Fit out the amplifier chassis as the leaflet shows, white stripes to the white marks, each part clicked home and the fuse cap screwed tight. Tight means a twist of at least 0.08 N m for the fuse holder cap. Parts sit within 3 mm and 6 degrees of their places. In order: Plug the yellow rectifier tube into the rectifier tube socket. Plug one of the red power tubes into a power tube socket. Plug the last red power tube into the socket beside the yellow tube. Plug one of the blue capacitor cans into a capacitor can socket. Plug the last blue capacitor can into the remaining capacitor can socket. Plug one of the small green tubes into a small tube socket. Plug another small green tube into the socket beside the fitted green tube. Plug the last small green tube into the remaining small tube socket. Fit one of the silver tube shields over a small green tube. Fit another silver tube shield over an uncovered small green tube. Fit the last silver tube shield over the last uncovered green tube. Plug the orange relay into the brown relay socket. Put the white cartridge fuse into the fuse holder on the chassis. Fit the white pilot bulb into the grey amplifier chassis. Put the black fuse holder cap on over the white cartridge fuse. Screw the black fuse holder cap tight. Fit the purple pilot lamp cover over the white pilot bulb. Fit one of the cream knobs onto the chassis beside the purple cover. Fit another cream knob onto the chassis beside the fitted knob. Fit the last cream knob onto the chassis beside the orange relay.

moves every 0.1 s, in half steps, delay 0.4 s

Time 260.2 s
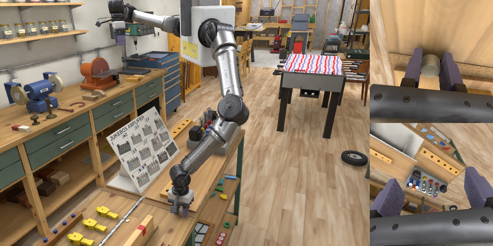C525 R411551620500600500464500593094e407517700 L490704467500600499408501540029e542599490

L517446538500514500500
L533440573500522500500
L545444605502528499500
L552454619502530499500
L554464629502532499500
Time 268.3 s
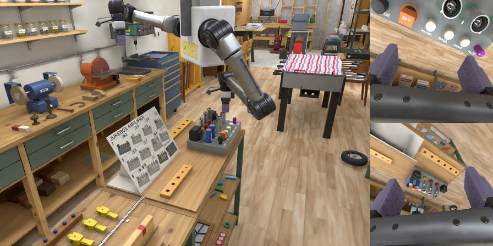C525 R411551620500600500464500593094e407517700 L553646617500600500515500599094e584615542

hold
hold
hold
hold
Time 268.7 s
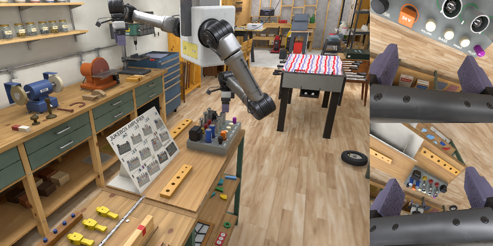C525 R411551620500600500464500593094e407517700 L553646617500600500515500599094e584615542

hold
hold
hold
hold
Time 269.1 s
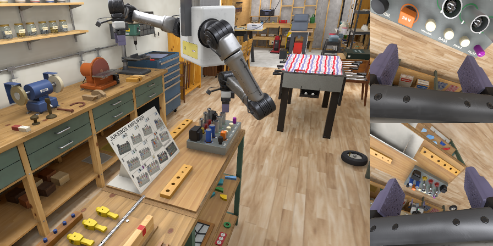C525 R411551620500600500464500593094e407517700 L553646617500600500515500599094e584615542

done
